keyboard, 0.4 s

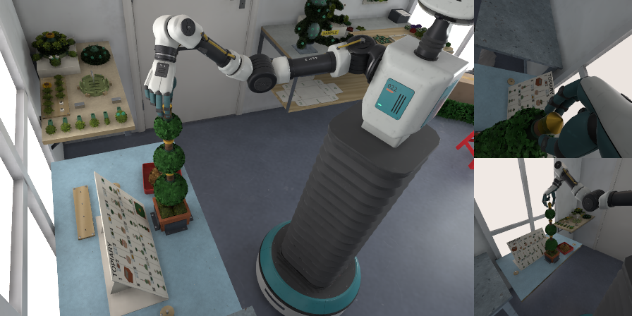R -137 632 803, 0 100 0, -12 0 -99, 29, tips 14 25 125, 24 69 126, 7 69 125, -10 40 66, -21 39 60. Base. Camera 1197, 8 71 70, 99 -11 0

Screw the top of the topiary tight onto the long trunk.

> e5 x23 thumb 1 9 -2 index -1 -7 -1 middle 0 -6 -1
